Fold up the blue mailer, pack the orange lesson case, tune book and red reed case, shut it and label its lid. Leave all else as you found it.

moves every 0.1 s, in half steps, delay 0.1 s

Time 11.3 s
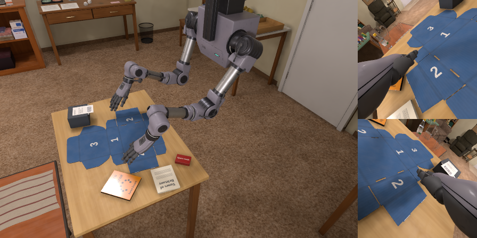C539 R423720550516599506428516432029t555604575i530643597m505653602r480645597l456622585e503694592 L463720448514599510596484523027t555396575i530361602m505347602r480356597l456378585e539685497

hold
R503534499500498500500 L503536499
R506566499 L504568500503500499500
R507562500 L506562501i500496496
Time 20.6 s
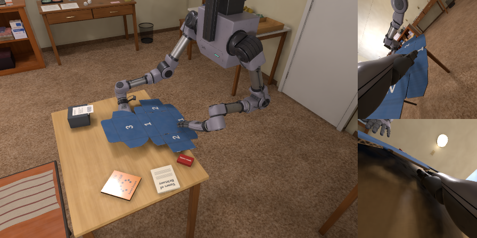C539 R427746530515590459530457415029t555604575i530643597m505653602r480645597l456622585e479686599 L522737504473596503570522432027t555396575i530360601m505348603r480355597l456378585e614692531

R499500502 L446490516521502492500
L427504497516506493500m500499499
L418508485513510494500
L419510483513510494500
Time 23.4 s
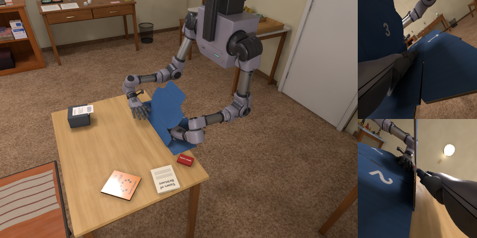C539 R440737539520590460538456419031t560602574i530643597m505653602r480645597l456622585e491693611 L499747504474593525564536433032t557397574i531355594m505344599r480354596l456379587e589699520

R425506534503524502500t506497500 Lt500499500m500517516l501502502
R431510544503522502500 Lt494498500i499507508m500517517r502514514
R456508534502514504500t501499500 Lt499500500i499507509m500518517
R485504512t494503500 Lt501501500l500501501
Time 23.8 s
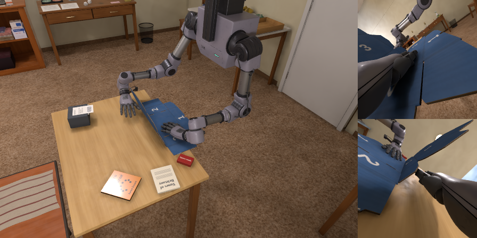C539 R425739546512591460526458413033t565600574i530643597m505653602r480645597l456622585e483690616 L499746504474593525564537433029t553395574i530356595m505345600r480355597l456380587e589699520

Lt503501500i499508509
Rt494503500 Li499507508m500518517
Rt495502500 Lm500519517l500500501
Ll500499500
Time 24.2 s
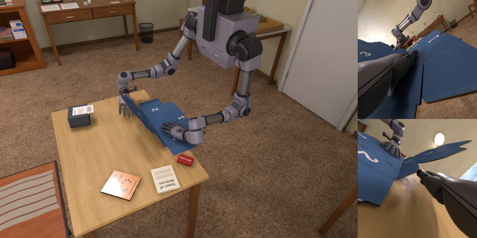C539 R425739546512591460526458413030t557603574i530643597m505653602r480645597l456622585e483690616 L499746504474593526564537433031t556396574i530356596m505345600r480355597l456379587e589699520

R506502501
R508502502 Lm500519517l501503503
Lm500520517l500502501
R506502501t499500500 Ll500499498
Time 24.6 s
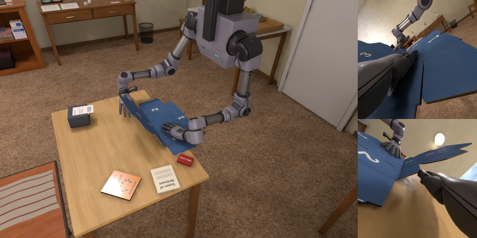C539 R426739547512591460526458413029t555604574i530643597m505653602r480645597l456622585e484690616 L499746504474593526564537433030t556396574i530356597m505346601r480355598l456380588e589699520

Lm500520517
Rt501500500 Ll500498496
R504502505501502498500t501500500 Lm500520518r502513512
R514502527504514500500t501500500 Ll500498496
R524504552506528501500 Ll500498496
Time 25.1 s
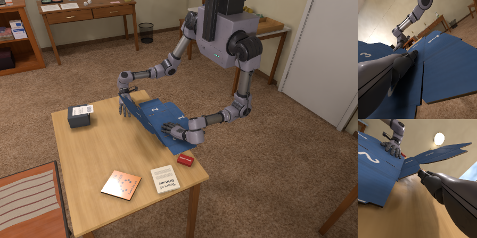C539 R426739549510591461522460411029t555604574i530643597m505653602r480645597l456622585e486691619 L498746504474593526564537432030t556396574i530356596m505346601r480355598l456379587e589699520

R535504566509536501500 Li499507507l500498496
R534502559509532501500 Ll500498495
R540502550504508500500 Ll499497494
R546504543502484501500t502499500 Li499509508r502513512l500499498
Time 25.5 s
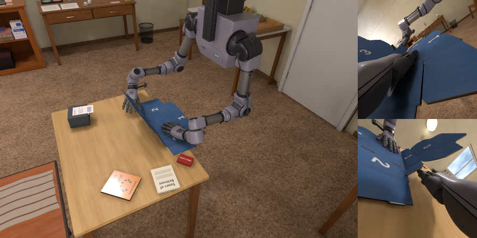C539 R432739560502594465504465406029t554604574i530643597m505653602r480645597l456622585e498693634 L499746504474593526564537433030t556396574i530356596m505346601r480355598l456378585e589699520

R545500537502472501500 Lm500521519l500501502
R544494532504470500500 Ll500501502
R545490526511474502500 Li499509509l500501502
R552488515513482501500 Lr502513511
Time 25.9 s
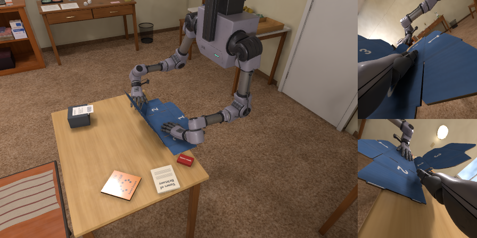C539 R442738569507595470524469408029t556604574i530643597m505653602r480645597l456622585e500691643 L498746504474593526564537433029t556396574i530357596m505346602r480356598l456378585e589699520

R564486502513500501500t499500500 Li499509509m500521518
R576486488513516501500
R578490473511524502500 Lr502514512
R570494459506526501500 Lm500522518
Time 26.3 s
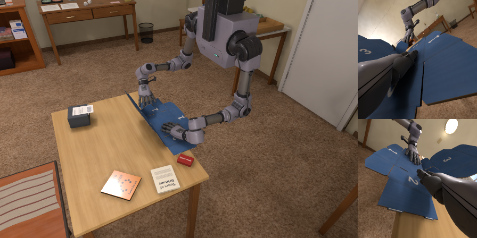C539 R456735567504598479517479404029t555604574i530643597m505653602r480645597l456622585e516694643 L498746504473593526564537433029t556396574i530357597m505346602r480356598l456378585e589699519

R565498448504526500500
R558502444504524500500 Li499510510r502514512
R545508438503524499500
R534512437503522499500
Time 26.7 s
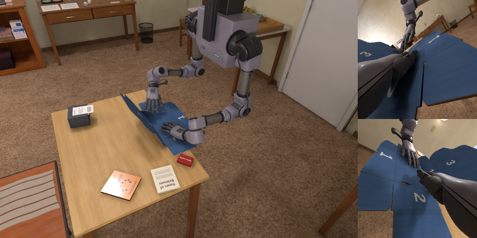C539 R466735557500598481500481402029t555604574i530643597m505653602r480645597l456622585e533698628 L498746504473593526564537433029t556396574i530358597m505347602r480357598l456378585e589699520

R519510458502514501500 Li499509509m500521518r502513512
R512504491r500500499
R524502541498500499500 Lr502513513
R545502575496498500500r500499500 L515526498
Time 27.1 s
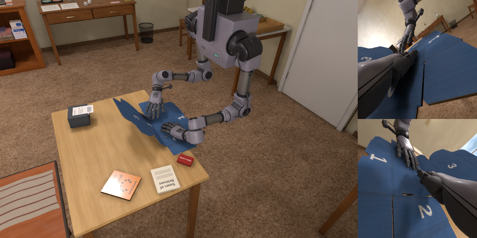C539 R471736553498598481491481402029t555604574i530643597m505653602r480645597l456622585e546696616 L498746504474593526564537433029t556396574i530357597m505346602r480356598l456378585e589699520

R565504585493498500500r500499501 L509504505r502512512
R573504576490496501500r500500501 L503480511
R574506574488494500500 L495462516i499505506r501510509
R567506570488496500500 L490452513490502489500i500500501m500517513
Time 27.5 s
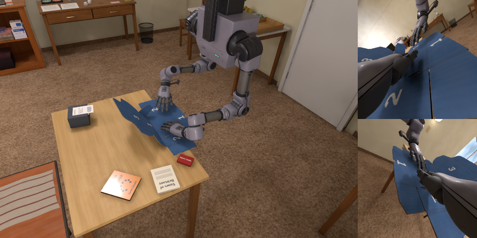C539 R483737568498597475494475403029t555604574i530643597m505653602r480645597l456622585e553691637 L498742505477594524566533432020t556396574i529365605m505356612r481365607l456378585e587699522

R539502543 L485452482489510491500i501494494m500510507r500496496
L483456445486518489500i501495495m500494496r499491492
R498502492 L482458423486524489500i501495494m500484487r499491492
L481460427487524490500i500496496m500484487r499492492
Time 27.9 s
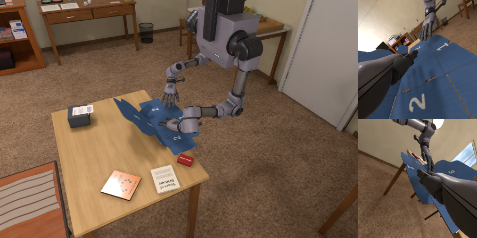C539 R490737575498596471495471404029t555604574i530643597m505653602r480645598l456622585e556681655 L495731497486598517559522422021t556396574i530359600m505361615r480360603l456378585e576699516

L482462435487524490500m500489490
L483466440487522490500m500492492
L489478460493512493500i500499499
Li500499498
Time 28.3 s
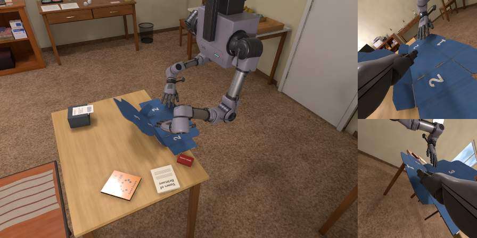C539 R490737575498596472495471404029t555604574i530643597m505653602r480645598l456622585e556681655 L492723484495599511548512413029t555396574i530356597m505348603r480355598l456378585e564697504

hold
hold
Li500499498
Li500499498
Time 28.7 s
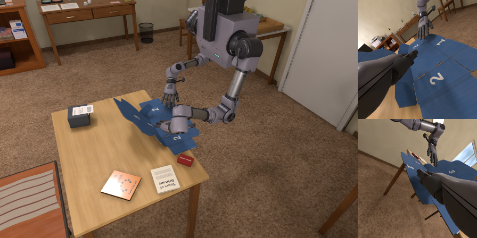C539 R491737576498596472495472404029t555604574i530643597m505653602r480645598l456622585e556681655 L492724484495599511548512413028t555396574i530358599m505347602r480355598l456378585e564697504

R498500499 Li500498497
R496500500 L499502502i500498497
hold
R498500499
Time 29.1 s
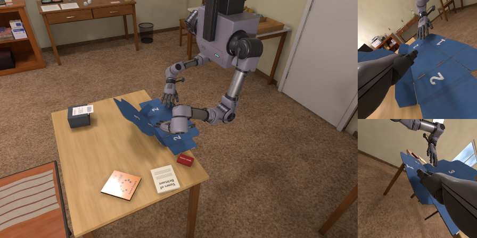C539 R490737576498596472495472404029t555604574i530643597m505653602r480645598l456622585e556681655 L492724484495599511548512413028t555396574i530359600m505347602r480355598l456378585e564697504

hold
hold
hold
B492501499
B478503496
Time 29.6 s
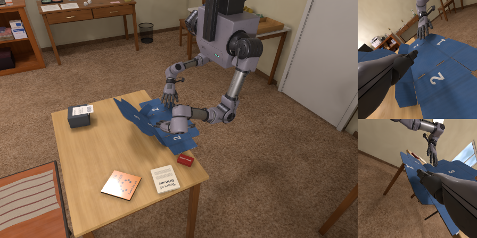C539 R490737575498596472495472404029t555604574i530643597m505653602r480645598l456622585e556681655 L492724484495599511548512413028t555396574i530359600m505347602r480355598l456378585e564697504

B463505493
B453507491
R505502503 B447508491
B448508491
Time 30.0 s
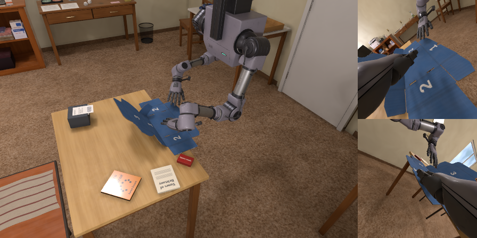C539 R506737584498596472493472404029t555604574i530643597m505653602r480645598l456622585e576681663 L506724493496599511546512412028t555396574i530359600m505347602r480355598l456378585e581697512

B456507492
L497500498 B468505494
B483502497
hold
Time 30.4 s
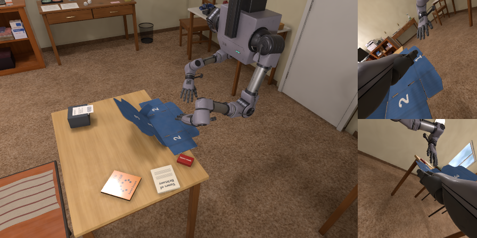C539 R524737592497596472490472405029t555604574i530643597m505653602r480645598l456622585e592681669 L521724501496599511544512411028t555396574i530359600m505347602r480355598l456378585e594697517

hold
hold
hold
hold
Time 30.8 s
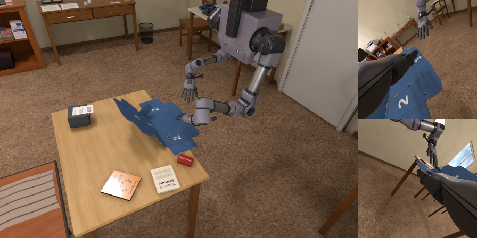C539 R522737592497596472491472405029t555604574i530643597m505653602r480645598l456622585e592681669 L520724501495599511544512411028t555396574i530359600m505347602r480355598l456378585e594697517

hold
hold
hold
R495504497498498499500 L496502500
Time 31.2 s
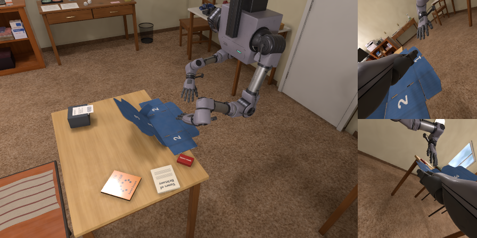C539 R522737592497596472491472405029t555604574i530643597m505653602r480645598l456622585e592681669 L520724501496599511544512411028t555396574i530359600m505347602r480355598l456378585e594697517

R467518481493492501500 L464514494502504501500
R441534467487486499500 L430526486503510502500
R450540470485490489500 L411530483503510504500
R485540485486498476500 L411530483501510503500
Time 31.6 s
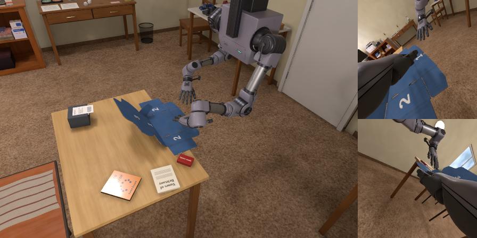C539 R515742587500594465497465406029t555604574i530643597m505653602r480645598l456622585e579688666 L510728499495599513540514409028t555396574i530359600m505347602r480355598l456378585e581692515

R515544497488504468500 L420534487502510501500
R519540499490506469500 L426534489503510502500
R509522496495504481500 L453534490501506503500
R502506492 L483536493
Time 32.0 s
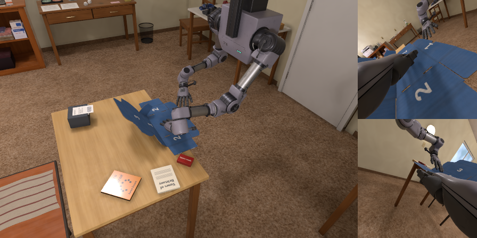C539 R517751585519588457486459410029t555604574i530643597m505653602r480645598l456622585e574689665 L493735496496599516533516407028t555396574i530359600m505347602r480355598l456378585e565682509

R499502472499500497500 L503540499
R495502447500500496500 L504540500
R488498431500500496500 L501538494
R486494435 L504542497
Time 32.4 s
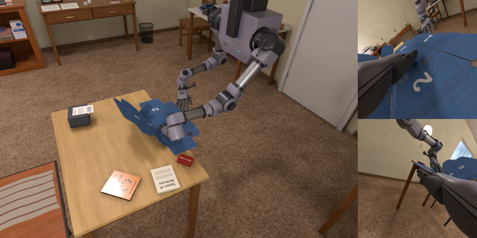C539 R516751577522588457485460410029t555604574i530643597m505653602r480645598l456622585e574694653 L492742496494598517532518407032t555396574i530355596m505343597r480353595l456378585e563681507

R491476467502500505500 L504536500i500502502m500504505r500502503
R490454492501498514500r500501499 Li500503503l500499499
R482450499502496524500r500501498 Lr501505506
R469454494502496533500r500501498 Li499504505m500508510r501506507l500500499
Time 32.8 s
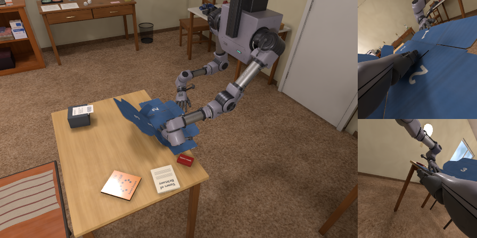C539 R514745570517589458488460409029t555604574i530643597m505653602r480644599l456622585e576695647 L492745495492598520531522407035t555396574i531352590m505340593r479350591l455377584e563680505

R460458489503494536500r500501498 Li499505506m500509511r501507508l500501501
R453462485503494531500 Li499506506m500510513l500500499
R447466480503494523500r500501499 Lm500511514r501507509l500501501
R446468477507494516500 Lm500512514r501508509
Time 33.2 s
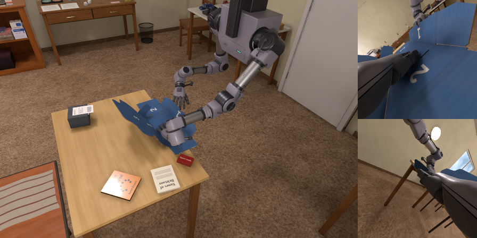C539 R504738568498592462501462408029t555604574i530643597m505653602r480645597l457616591e573697642 L491745496491598520533522408035t555396574i531352590m505340593r479351591l456377584e563680505

R445472476511494509500l499506493 Li499509510m500512515r501509510
R442480477515494506500l499507493 L513522501i499509511m500514516r501509511
R442492477519494504500l499506493 Li498512513m500515517r501510511
R446500477520494502500 Li499510511m500515517r501510512
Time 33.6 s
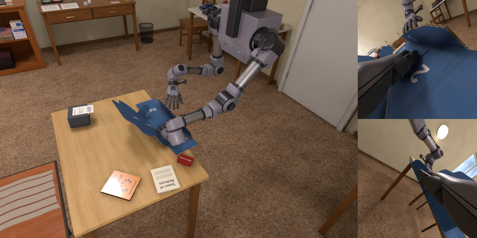C539 R493733564494595468507469405029t555604574i530643597m505653602r480645597l456622585e565699634 L491745496491598520533522408034t555396574i531353591m505341594r479352592l456378585e563680506

R467502486513496501500 Li499510511m500516518
R494500499505500498500l500500499 Li499510511m500517518r501510512
R532492520501506494500l500500499 Li499510512m500518519r501512513
R558482539500512488500l500500499 Lm500519520r502513514
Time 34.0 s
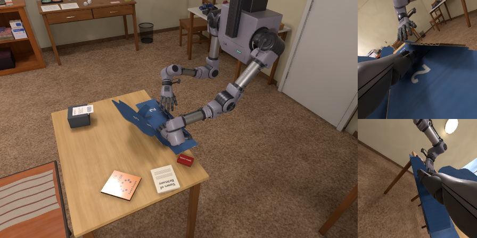C539 R486732562494597476510477403029t555604574i530643597m505653602r480645597l456623585e559699628 L491744496491597521532523408033t555396574i531354593m505342596r480353594l456378585e563680506

R569490557499516486500r500499501l500501499 Li499510512m500520520
R563502567500516484500r500499502l500501499 Li499511512m500521521r502513513
R557510575501516482500
R546512581502514480500r500497504l500499501 Lm500521520
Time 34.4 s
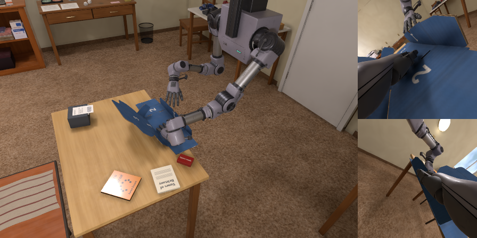C539 R499729574500597475498475403029t555604574i530643597m505653602r480647595l455624583e571697646 L491744496490597522532524408031t555396574i530355595m505344599r480355597l456378585e563680505

R530514586504512477500r500498502 Li499511511r502513512
R510514581504508477500r500499501l500501498
R479520562503502483500l500501498 Lm500521519
R456524537501496489500 Li499511511
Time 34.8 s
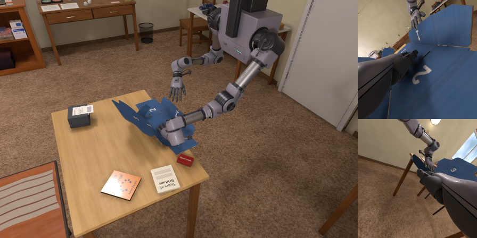C539 R504732589511596476488478403029t555604574i530643597m505653602r480645598l456622586e566689669 L490744496490597522532524408030t555396574i530356596m505345600r480356598l456378585e563680505

R445524524501494494500 Lm500522519
R447524525500494496500
R470514517499496497500 Lm500523519r501511511
R494506506 Lm500524520
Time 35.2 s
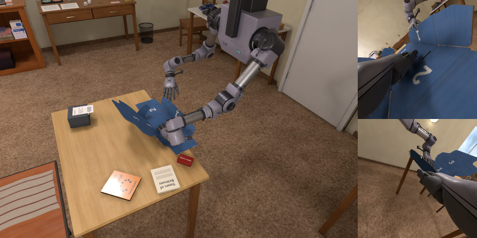C539 R491737597518596477490479403029t555604574i530643597m505653602r480645598l456621587e549685675 L490743496490597522531524408030t555396574i530357597m505346601r480356598l456378585e563680505

hold
Lr501510510
R505500498
hold
R507502499 Lm500524520r501510509
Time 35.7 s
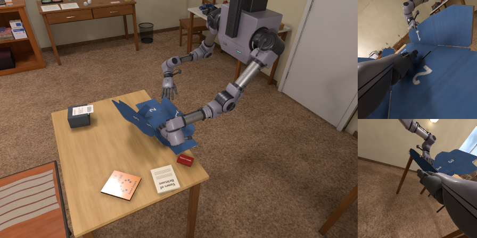C539 R491737597518596477491478403029t555604574i530643597m505653602r480645598l456621587e549685675 L490743496490597522531525408029t555396574i530357597m505346601r480356599l456378585e563680505

R512502500
Lm500525520r501509509
hold
Lm500525521r501509509
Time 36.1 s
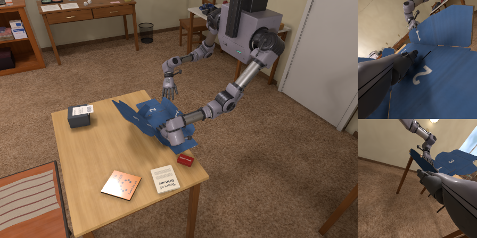C539 R492737597518596477491478403029t555604574i530643597m505653602r480645598l456621587e550685675 L490743496490597522531525408029t555396574i530357597m505346601r480356599l456378585e563680505

Lr501509508
R503502499500498500500
R477496492502492497500 Lm500526521
R445490483505486491500
R429486476506482490500 Lm500526522
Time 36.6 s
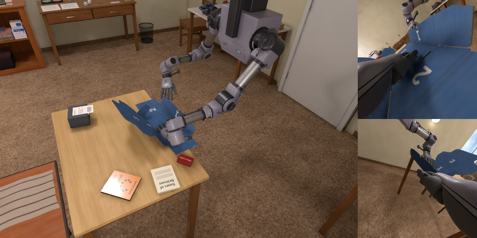C539 R485736595522595480496480402029t555604574i530643597m505653602r480645598l456621587e543688669 L490743496490597522532525408030t555396574i530357597m505346601r480356598l456378585e563680505

R431486475506482490500r500500499 Lr501509509
R434484470507482488500 Lm500527522
R438482459509480484500
R450484447511478485500 Lr501508508
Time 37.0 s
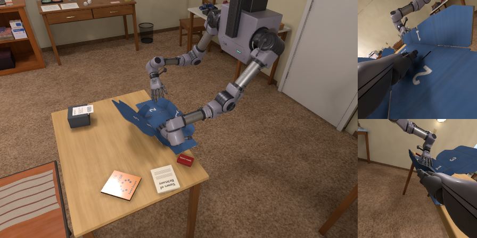C539 R472733590532594487507484401029t555604574i530643597m505652603r480644597l456621587e529690655 L490743496490597522532524408030t555396574i530357597m505346601r480356598l456378585e563680505

R460486436512476486500
R480490429512476486500 Lm500528522
R500494422510474490500
R527502428508480493500 Lr501507508
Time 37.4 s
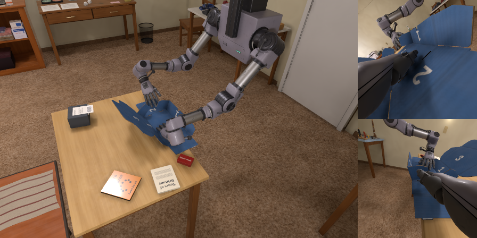C539 R465730575543590503526491404029t555604574i530643597m505653603r480644597l456621587e511686622 L490743496490597522531525408029t555396574i530357597m505346601r480356598l456378585e563680505

R545504436506486494500m500501499
R557510452504488497500l500501498 Lm500528522r501507507
R559512464500486500500l499502497 Lr501507507
R542512482500490500500l500502498 Li499509510
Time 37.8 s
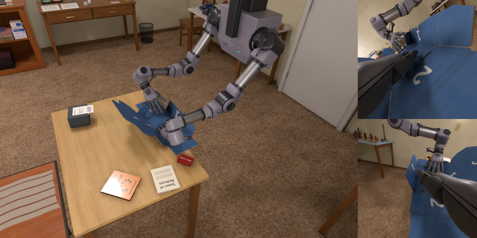C539 R475731564545589510536493407030t555604574i530643597m505654601r480644597l456621587e516687610 L490743496490597523531525408029t555396574i530357597m505346601r480356599l456378585e563680505

R516506495500498500500l499503497 Lm500529523r501506506
R488500525499514502500
R469498551494530506500l500502497 Li499511511
R471502569489536515500 Li498512512
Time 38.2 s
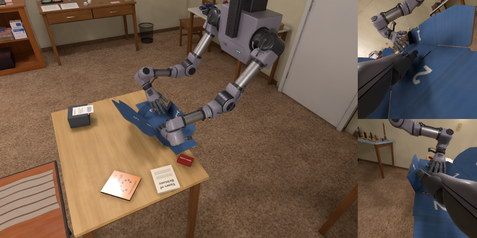C539 R474731566544590507530492405030t555604574i530643597m505654601r480644597l456622586e517688612 L490743496490597522531524408030t555396574i530357597m505346601r480356598l456378585e563680505

R483508568484534521500l500501498
R497514567482532524500 Li499512511
R506518567484532525500l500501498 Lr501505505
R519524568482534524500 Li499511510
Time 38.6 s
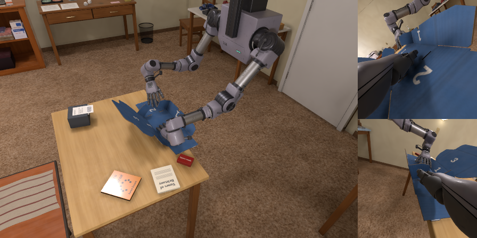C539 R469733580528595487507484401030t555604574i530643597m505654601r480645597l456621587e524692638 L490743496490597523531525408029t555396574i530357598m505346601r480356599l456378585e563680505

R532530566483534522500l499502497 Li499508508
R553530557486530522500
R571528544488526521500
R574532532491526520500
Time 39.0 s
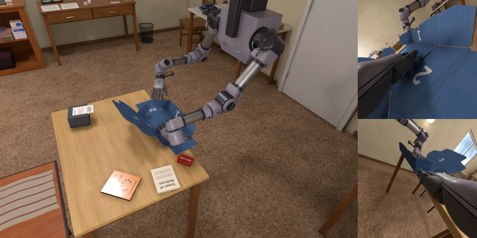C539 R478739594503596471486472405030t555604574i530643597m505654601r480645597l456621587e547687671 L490743496490597523532525408029t555396574i530357597m505346601r480356598l456378585e563680505

R568538522490526517500 Li499509508r501504505
R556552506489528512500
R542560491489528508500
R512544479492520502500 Lr501504504
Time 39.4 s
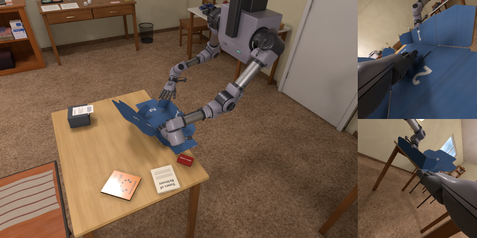C539 R487747596489593465472463411030t555604574i530643597m505654601r480645597l456621587e562686675 L490743496490597523532525408029t555396574i530357597m505346601r480356598l456378585e563680505

R482518474
R463502472500502500500 Lr501504504
R463498472500502500500 Li499509509
R478482481500500500500
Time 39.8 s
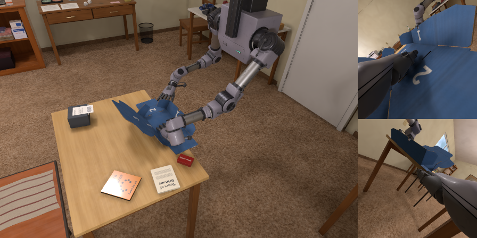C539 R481751590486592463466461415030t555604574i530643597m505654601r480644597l456621587e564691664 L490743496490597522532524408030t555396574i530357597m505346601r480356598l456378585e563680505

R487460490500496500500
R479464488503494499500 Li499509510
R463476477503492499500 Li499510511
R472472468504490497500 Li499510510
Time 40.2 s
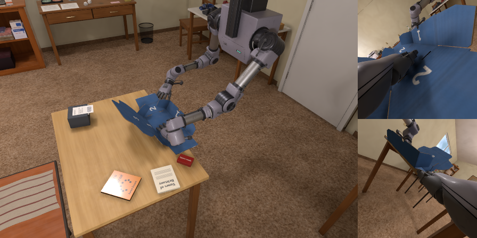C539 R476744587487593464470462413028t555604574i530641599m505653602r480644597l456621587e558693662 L490743496490597523532525408030t555396574i530357597m505346601r480356598l456378585e563680505

R491456472508486498500
R507452474509484496500i500502497 Li499509509
R512456470509482496500i500504496
R516464463505480498500
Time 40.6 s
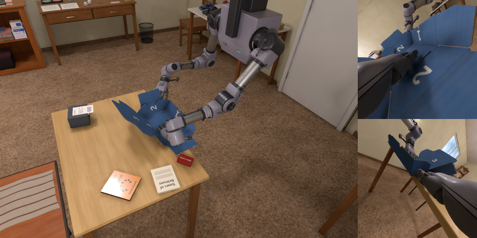C539 R474736582492595469478468408028t555604574i530639601m505653602r480644597l456621587e553694658 L490743496490597523532525408030t555396574i530357597m505346601r480356598l456378585e563680505

R520478461503480499500i501505494
R518490471503486499500i501504494
R509498491
R495506529500504500500 Li499510510
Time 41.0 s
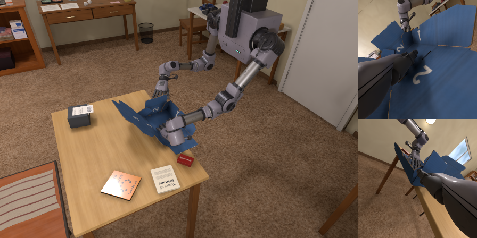C539 R476731576496596471488471405029t555604574i530641599m505653602r480644597l456621587e551697649 L490743496490597523532525408030t555396574i530357597m505346601r480356598l456378585e563680505

R482510565500508500500i501505493
R489510585501508498500i500500499
R509504587501506498500i500503494 L518530496
R538498579503500499500i500501498l500501498 L517508503
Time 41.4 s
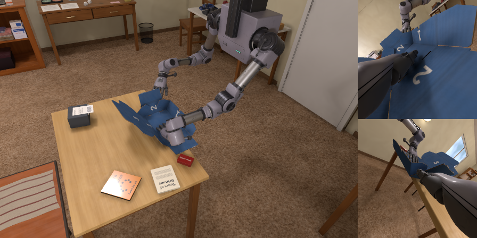C539 R474732591495596472483471406029t555604574i530642599m505654602r480644597l456621587e547688670 L490743496490597523532524408030t555396574i530357597m505346601r480356598l456378585e563680505

R557490575505496498500i500500499l499502497 L511482513r501503503
R545464555507490499500l500502498 L508464518m500527520
R517436530507484499500i500500499l499503497 L506454517488500493500i500500499m500521514r500498497
R493416512510482499500i500500499l500502498 L517456491491492495500i501494494m500512507r500497497
